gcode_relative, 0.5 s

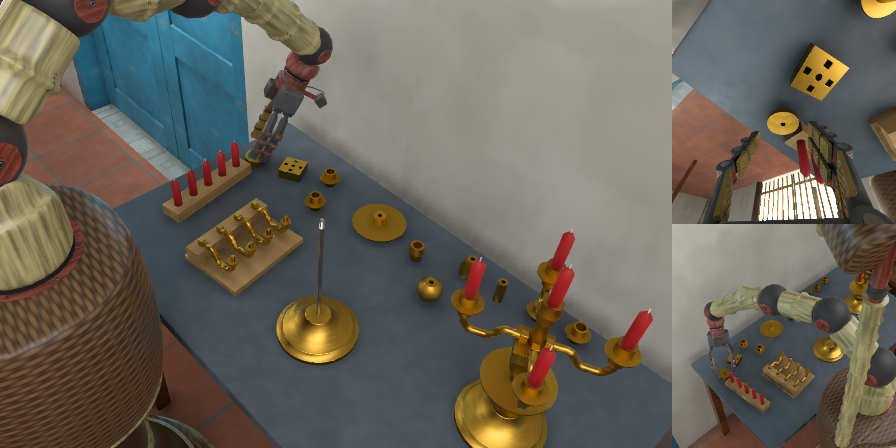R 629 275 802, -40 23 -89, -50 -87 0, 76. Base. Camera -22 -741 1700, 48 53 -70, 77 -64 4

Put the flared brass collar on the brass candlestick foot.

G91 G1 X1.5 Y1.2 Z-23.3
